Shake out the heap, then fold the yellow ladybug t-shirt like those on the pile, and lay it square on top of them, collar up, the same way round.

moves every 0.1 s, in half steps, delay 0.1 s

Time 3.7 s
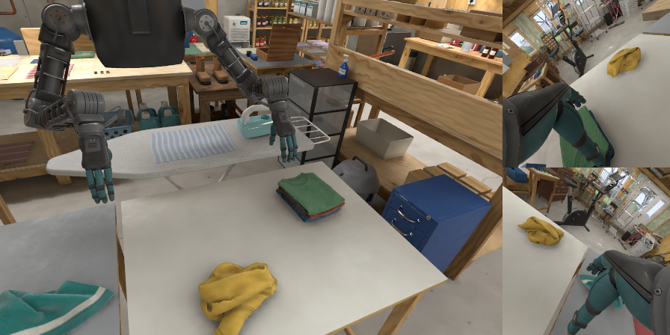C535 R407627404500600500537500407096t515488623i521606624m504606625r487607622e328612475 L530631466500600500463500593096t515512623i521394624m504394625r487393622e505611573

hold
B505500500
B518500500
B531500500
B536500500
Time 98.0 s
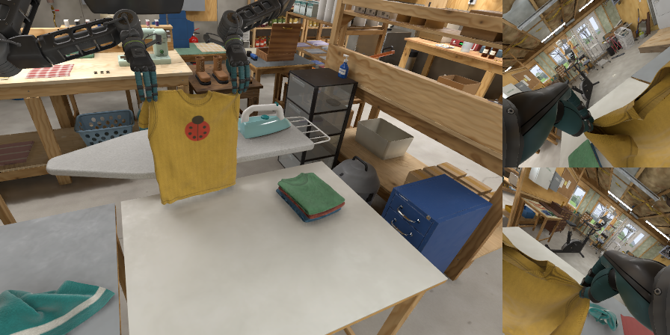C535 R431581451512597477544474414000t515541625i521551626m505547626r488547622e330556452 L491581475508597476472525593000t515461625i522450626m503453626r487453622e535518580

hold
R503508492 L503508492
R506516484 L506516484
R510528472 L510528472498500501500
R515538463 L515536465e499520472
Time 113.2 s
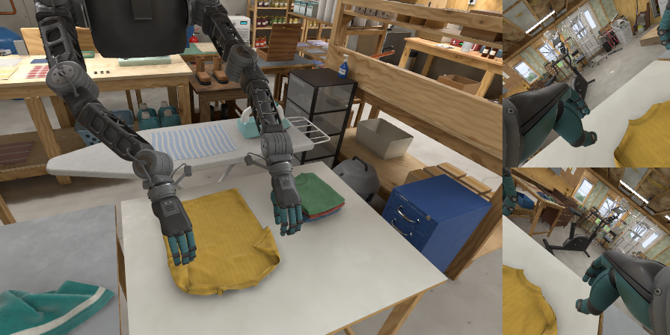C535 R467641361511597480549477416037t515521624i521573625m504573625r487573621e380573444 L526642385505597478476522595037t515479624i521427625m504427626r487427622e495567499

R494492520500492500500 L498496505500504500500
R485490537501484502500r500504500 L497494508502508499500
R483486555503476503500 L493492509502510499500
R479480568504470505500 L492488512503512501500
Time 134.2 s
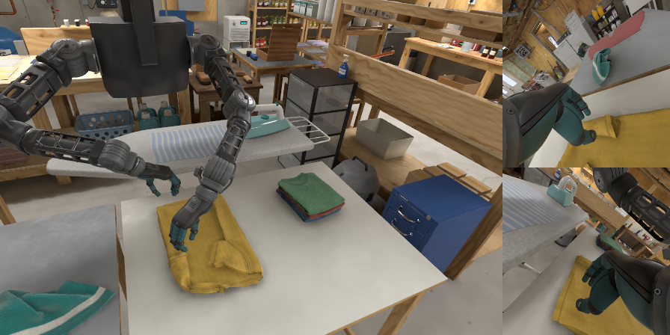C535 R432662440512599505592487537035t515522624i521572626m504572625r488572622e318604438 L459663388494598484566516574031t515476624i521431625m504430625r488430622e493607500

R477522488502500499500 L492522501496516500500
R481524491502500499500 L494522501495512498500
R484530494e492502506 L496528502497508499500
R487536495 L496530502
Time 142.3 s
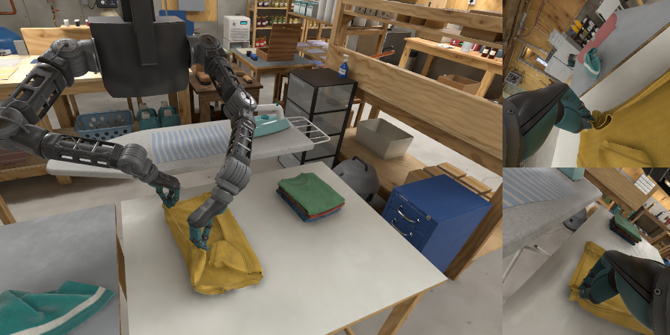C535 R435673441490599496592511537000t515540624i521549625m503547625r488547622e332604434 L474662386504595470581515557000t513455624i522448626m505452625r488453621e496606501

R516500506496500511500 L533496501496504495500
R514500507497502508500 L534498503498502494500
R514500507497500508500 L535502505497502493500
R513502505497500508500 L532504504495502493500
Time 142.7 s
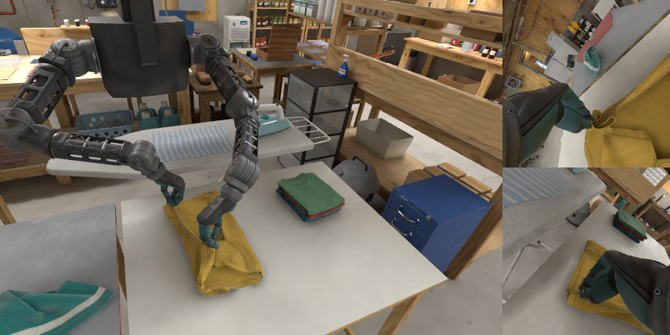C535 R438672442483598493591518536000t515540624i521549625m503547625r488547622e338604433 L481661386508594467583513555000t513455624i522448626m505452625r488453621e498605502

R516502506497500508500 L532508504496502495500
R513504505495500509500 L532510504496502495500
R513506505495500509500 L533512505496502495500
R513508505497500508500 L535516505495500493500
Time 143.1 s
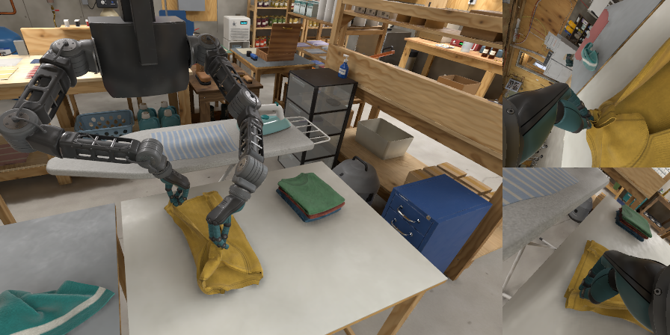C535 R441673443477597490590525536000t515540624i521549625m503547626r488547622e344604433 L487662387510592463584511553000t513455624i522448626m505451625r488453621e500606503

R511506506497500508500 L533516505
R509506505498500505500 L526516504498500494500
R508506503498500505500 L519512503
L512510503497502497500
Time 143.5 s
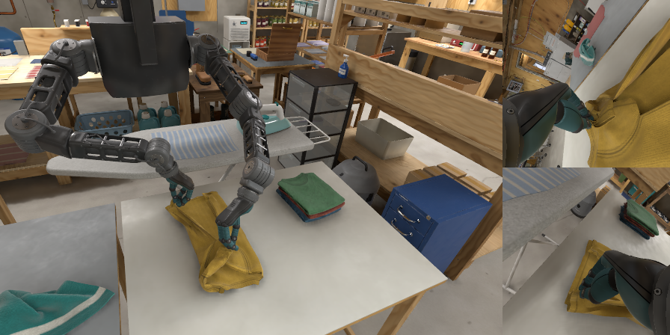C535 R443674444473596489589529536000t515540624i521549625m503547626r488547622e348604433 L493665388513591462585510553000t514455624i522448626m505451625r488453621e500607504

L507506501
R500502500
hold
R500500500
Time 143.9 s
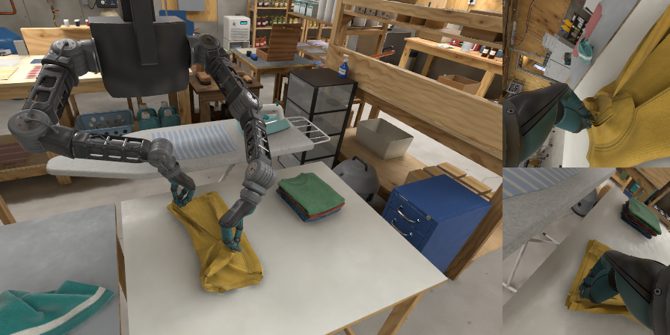C535 R443675444472595488588531536000t515540624i521549625m503547626r488547622e349605433 L495666388514591460585510552000t514455624i522447626m505451625r488453621e500608504

hold
R503500501 L503500501
R505500502499500503500 L504500505
R509500505 L508500508
R512500508 L512502512502502499500
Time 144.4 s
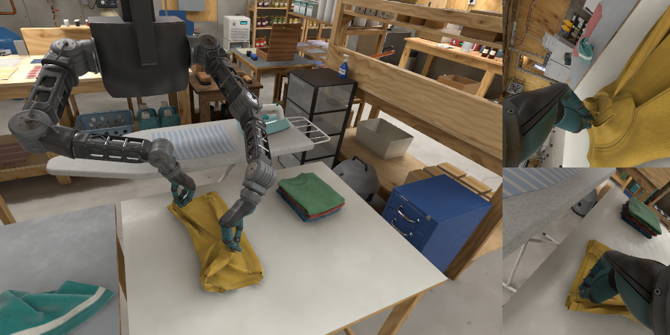C535 R444675444471595488588531536000t515540624i521549625m503547626r488547622e350605433 L495666388514591460585510552000t514455624i522447626m505451625r488453621e501608505

R515502509499500503500 L513502514e516498511
R517502508 L512504517500502500500e519500514
R519502509500502504500 L514506518500502500500e517504514
R517504510500502504500 L512508517500504500500
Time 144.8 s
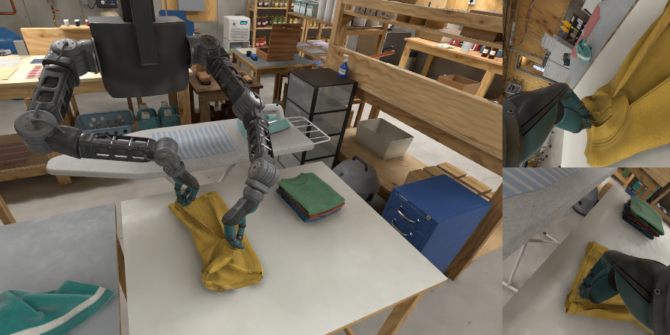C535 R447675446470594488588533535000t515540624i521549625m503547626r488547622e355605434 L498667392514591461586509551000t514455624i522447626m505451625r488453621e504608508

R515504509498500505500 L508510514
R514504507 L510514513
R514506507497500503500 L507516512
R512508508 L507516510
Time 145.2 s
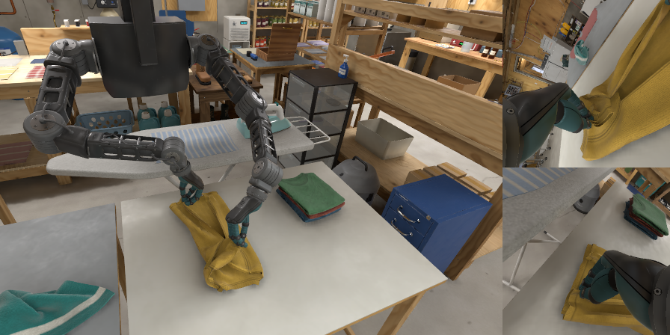C535 R450676448467593487587536535000t515540624i521549625m503547626r488547622e359605434 L500669394513591460587509549000t514455624i522448626m505451625r488453621e506609510

R509506505499500503500 L503514507
R505504502 L504512505
R504502500
hold
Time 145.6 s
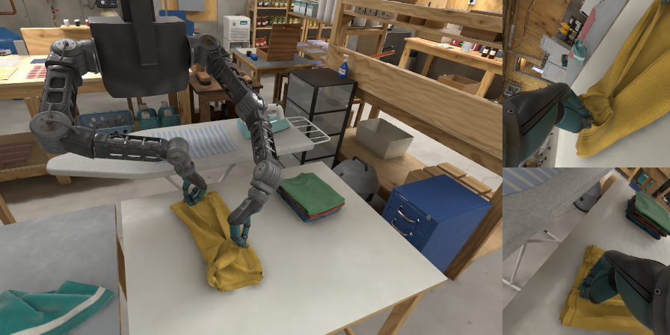C535 R452677449465593486586537534000t515540624i521549625m503547626r488547622e362606435 L501672396513591460587509549000t514455624i522448626m505451625r488453621e506611511

hold
hold
L500502500
R501500502 L497502499
L497502497
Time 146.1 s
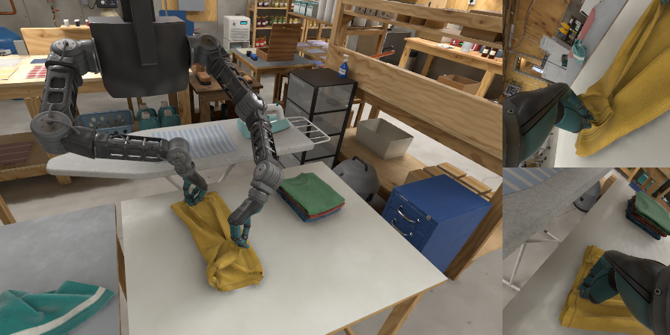C535 R452677449465593486586537534000t515540624i521549625m503547626r488547622e362606435 L501672396513591460587509549000t514455624i522448626m505451625r488453621e506611511

R503500501 L496504495501500502500
R503500501 L495506493
R503500503 L492508492503500501500
R503500503 L490508491503500501500
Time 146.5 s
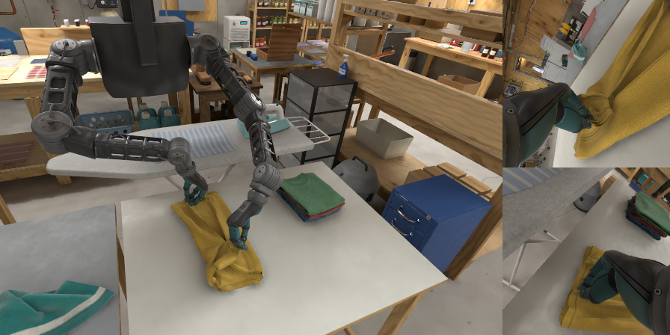C535 R453677449465593486586537534000t515540624i521549625m503547626r488547622e362606435 L500673395512591461586510549000t513455624i522448626m505451625r488453621e503611509

R505502502 L491508493503500501500
R505502502 L492506492503500501500
R503500503 L498504494
L498502494
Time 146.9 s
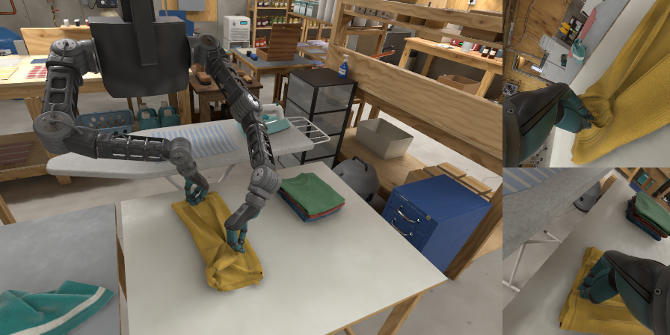C535 R454677450465593486586537535000t515540624i521549625m503547626r488547622e363606436 L498675394511592463586510549000t513455624i522448626m505451625r488453621e500610506

R500500500e503492497 L499502498
hold
hold
R500500500
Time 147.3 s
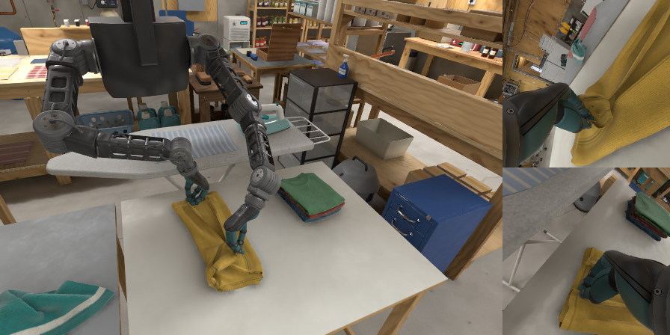C535 R454677450465593486586537535000t515540624i521549625m503547626r488547622e364605435 L498675393511592463586509549000t513455624i522448626m505451625r488453621e500610506

hold
Rt504531484i498482491m501493495r499503500 Lt506471484i497520490m499506495r500497501
Rt502509495i500501499m501507499r499511500 Lt503494495i498503497m499492500r500492500
Rt501489500i500515500m500515500r500515500 Lt502516501i499488500m499481502r499482501
Rt501484501i500518500m501518500r500516500 Lt502521501i499486499m500486501r500485500
Rt501481501i499517499m501516500r501511500 Lt503523502i499485499m500489500r500491500
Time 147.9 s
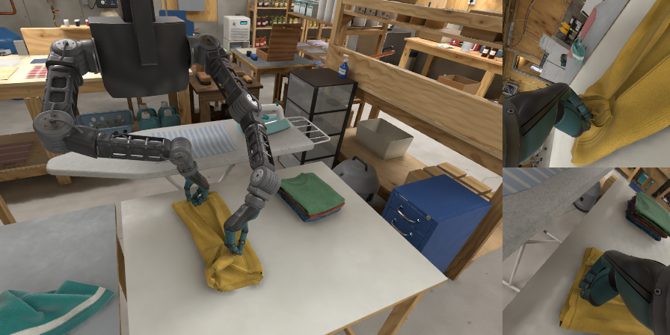C535 R454677450465593486586537534005t515538623i521557625m503558625r487559622e364605435 L498675393511592463586509549005t514460623i521441626m504439626r487440622e500610506

Rt500491501i500507500m501507500 Lt501510500i500493499r500494500
Rt500498500i500501500r500503500 Lt500502500i500499500r500496500
hold
hold
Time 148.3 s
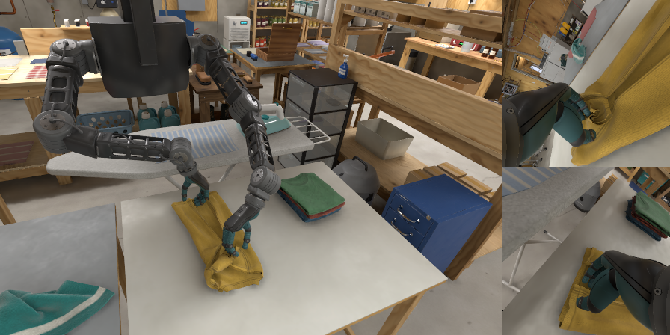C535 R454677450465593486586537534029t515525624i521568625m504568625r488568622e364605435 L498675393511592463586509549028t515475624i521432625m504432625r487432622e500610506

Lt500499500
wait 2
R503492501 L500492500501498502500
R503484501501500497500 L501482502
R503472501501500493500 L504472505503496501500
R503464501504500489500 L505464507503494503500
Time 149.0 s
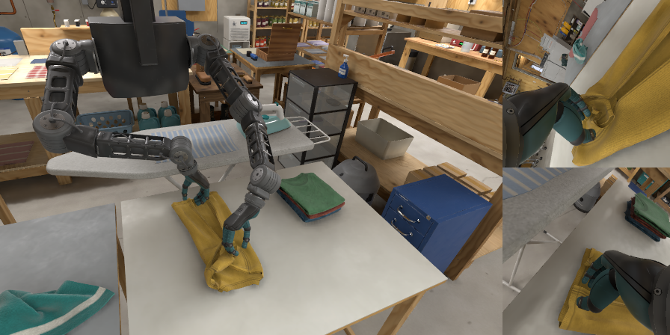C535 R454675450466593487587536535028t515525624i521568625m504568625r487568622e363605435 L498673394511592463586510550027t515474624i521433625m504432625r487432622e502610507

R503458501504500489500 L504458509503492503500
R500456500505502487500 L506456515504490505500
R499460498503508488500 L508458518507488506500e537484525
R496464495502518488500 L506462519507484506500
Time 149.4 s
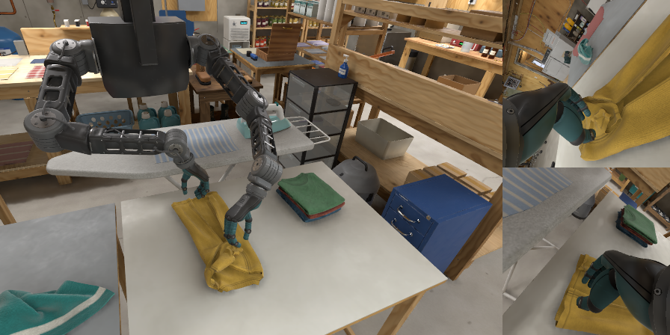C535 R455667450475596490590527535028t515525624i521568625m504568625r487568622e357603433 L499664396511594467582510556027t515474624i521433625m504432625r487432622e509607512

R493464494502522488500 L507464521507482506500
R489464494502524488500 L511464526508482508500
R483468492500524491500 L513466529508484508500
R483468490500524491500 L514466531507484506500
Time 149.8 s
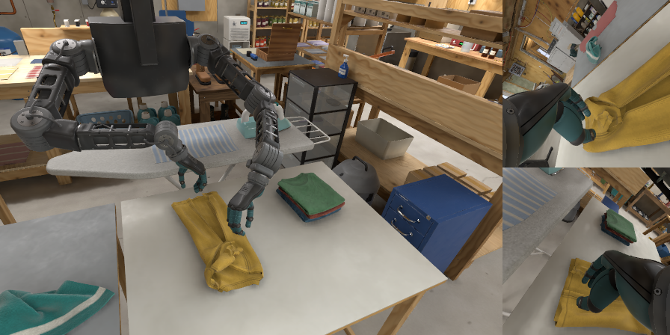C535 R453659449481598494596520520028t515525624i521568625m504568625r487568622e350602432 L501657401511596473574510567027t515474624i521433625m504432625r487432622e516605518

R479468487502524488500 L512468534507482506500
R475472487502524488500 L514470538508482508500
R471474484502524488500 L516474541508482508500
R469474483500522489500 L516474543508482508500
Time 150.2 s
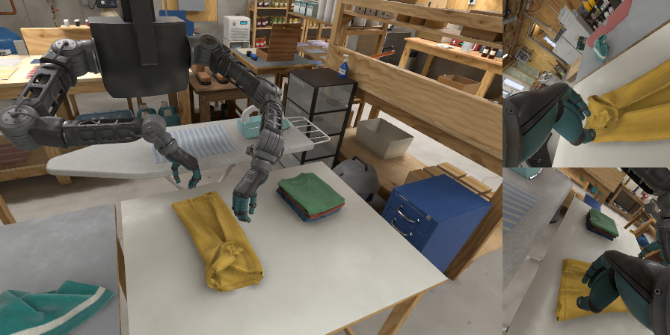C535 R449653447488599497599512503028t515525624i521568625m504568625r487568622e340601432 L504650409509597479564510576027t515474624i521433625m504432625r487432622e523602526

R465476480500522489500 L518476547507484506500
R463480479502524488500e444488507 L517480549507484506500e531482546
R463486481502522490500 L519484549507484506500
R468488481501518493500 L516488543507486506500
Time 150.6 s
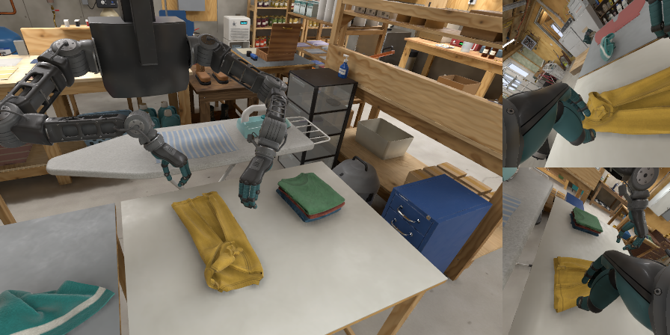C535 R442648443496600499599504487028t515525624i521568625m504568625r487568622e329599433 L507646419507599485554508584027t515474624i521433625m504432625r487432622e529599536

R474492485500514496500 L512490532506490504500
R482494488500510496500 L508494523503494503500
R491498493 L505496511
R497500497 L502500506501498502500
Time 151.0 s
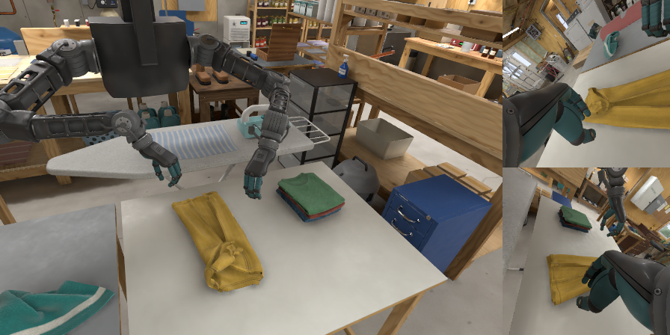C535 R437647440500600500597500478028t515525624i521568625m504568625r487568622e323598434 L509644425506599489548507587027t515474624i521433625m504432625r487432622e531598540

hold
hold
hold
L499500498e506480498
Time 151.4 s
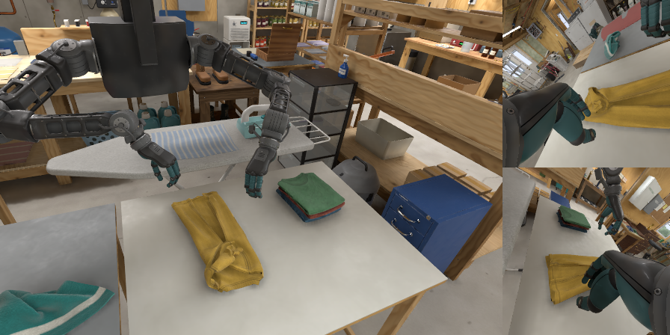C535 R437647439500600500598500478028t515525624i521568625m504568625r487568622e323598434 L509644426505599489547507588027t515474624i521433625m504432625r487432622e531598541

Le511462495
Le513450494
Le510452493
Le508456492
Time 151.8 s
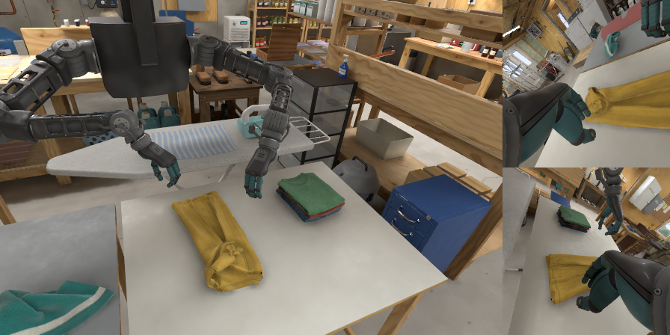C535 R437647440500600500598500478028t515525624i521568625m504568625r487568622e323598434 L509644426505599489547507588027t515474624i521433625m504432625r487432622e533589540

L500500500e506458493
Le505460496
Le503456492
Le501454487
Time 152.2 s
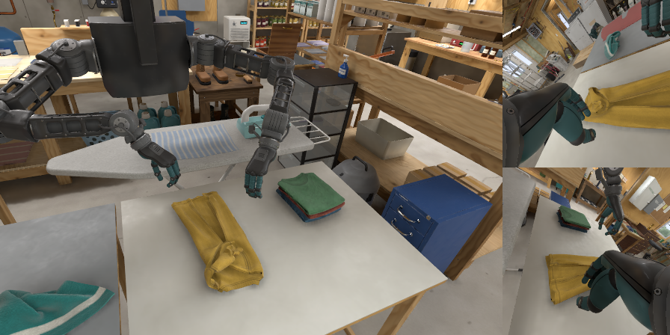C535 R437647440500600500598500478028t515525624i521568625m504568625r487568622e323598434 L510644426505599489547507588027t515474624i521433625m504432625r487432622e534581538

L499498498e500454489
Le499468492
hold
hold
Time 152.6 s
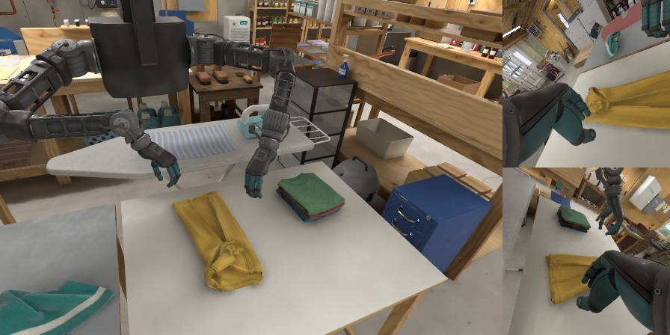C535 R437647439500600500598500478028t515525624i521568625m504568625r487568622e323598434 L510644426505599489547507588027t515474624i521433625m504432625r487432622e534574537

hold
hold
R500500500500502500500t500495500i500505500m500505500r500505500 L496500502503496501500t500505500i500495500m500495500r500495500
R500500500500506500500 L495500504503492503500
R501500502502508499500t500496500 L490500507506486504500
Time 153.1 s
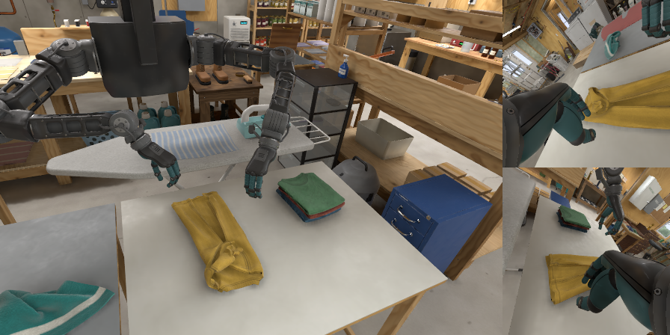C535 R437647439500600500597500477032t515523624i521570625m504570625r487571622e323598434 L509644426505599490546506589031t515476624i521430625m504430625r487429622e534573537

R501502502504510498500i500501500 L490502511509482505500
R499502503504512498500 L484502513511478506500
R501504502501514497500 L480502515513474505500
R501506502501516497500 L477502517514472507500e496476491
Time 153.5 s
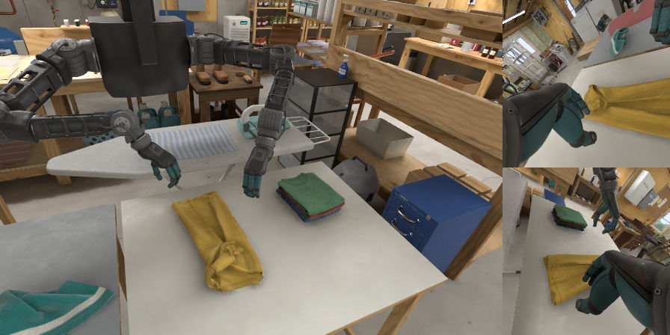C535 R437647440501600502595500469037t515521624i521573625m504573625r487573622e323600435 L507645429502600498533502594036t515479624i521428625m504427625r487427622e534570536

R502508504504516498500 L476502519514472507500
R503508503504516498500 L476502521514472507500
R503508503504516498500 L475504522514472507500
R503508503504516498500 L473506523514472507500
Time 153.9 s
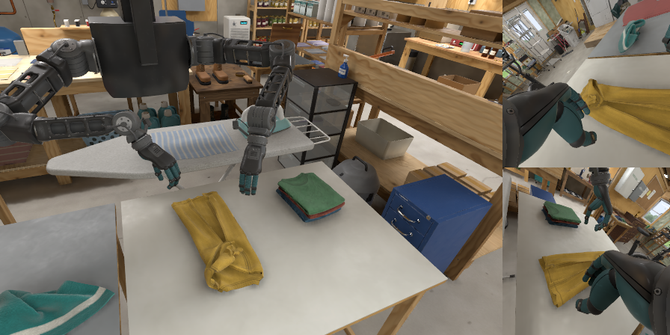C535 R437649441503600504591499459037t515521624i521573625m504573625r487573622e324602435 L502645433497600507513493599036t515479624i521428625m504427625r487427622e533567535

R503510503504516498500 L471506523514472507500
R503510503504514498500 L471506523514472507500
R503512503504514498500 L470506526514472507500
R504512505504514498500 L467508530507476506500e501492502
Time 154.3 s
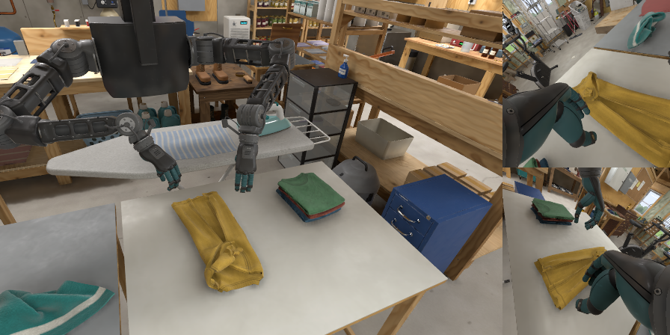C535 R438651441504600506587500450037t515521624i521573625m504573625r487573622e324604436 L496646438491599515496485599036t515479624i521428625m504427625r487427622e533566535

R506512504504514498500 L463510531502482504500e504496509
R511514504504514498500 L457516536497488503500e506504515
R513518505504514500500 L450522541493490503500e508512518
R517516508506514499500 L447526545490492502500e508512518
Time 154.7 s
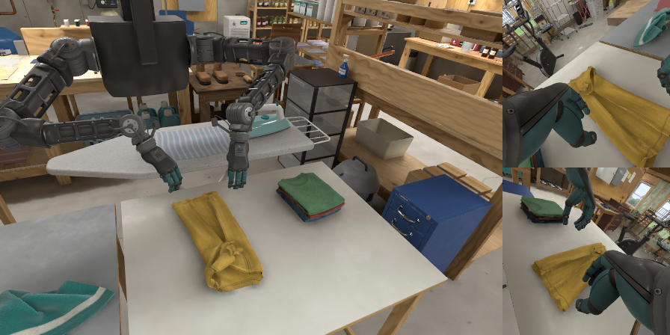C535 R440654442506599509580501440037t515521624i521573625m504573625r487573622e327608437 L487649445485598514482483597036t515479624i521428625m504427625r487427622e534566537

R517518510506514498500 L446530545490492502500
R515520509506514498500 L447534545493492503500
R514522507504514500500 L451536543493490503500
R513526505504514500500 L459542537492490501500
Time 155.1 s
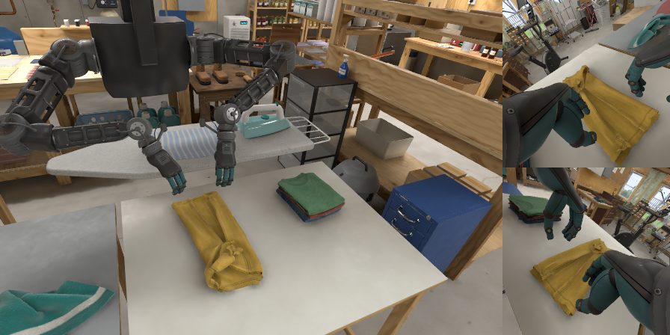C535 R443658444508599513574503433037t515521624i521573625m504573625r487573622e331612438 L476655454483598507476489597036t515479624i521428625m504427625r487427622e535572539

R509530507504514498500e511514506 L466544532492492501500
R502536506503512497500 L476546526492494501500
R499540507500508496500 L485550522491496500500
R497548508498504496500 L494552516493496499500e498532501
